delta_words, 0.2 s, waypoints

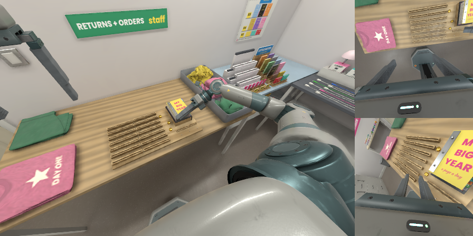R 13 514 462, -75 62 -24, 38 70 61, 34. L -326 184 210, 0 100 0, 89 0 46, 128. Base. Camera 1463, 0 75 66, 100 0 0

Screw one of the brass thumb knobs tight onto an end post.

R left 16 down 3 near 3 tipaway 6 ccw 9 tipright 7 open 3 L right 0 tipaway 0 B500500500
